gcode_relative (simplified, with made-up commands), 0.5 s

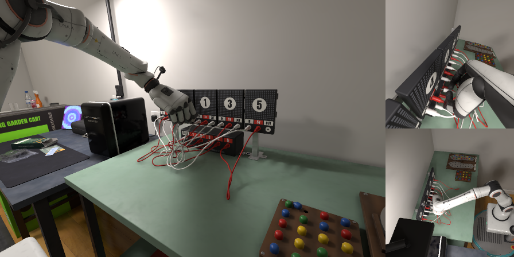R 722 92 900, 40 2 -91, -2 -100 -3, 0, tips 24 53 154, 26 79 156, 9 63 90, -14 60 81, -31 59 73. Base. Camera 131 -386 1097, 77 58 -28, 59 -81 -6

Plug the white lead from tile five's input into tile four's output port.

G91 G1 X5.6 Y1.9 Z1.6 A-0.8 B-4.0 C-1.7 S0.0
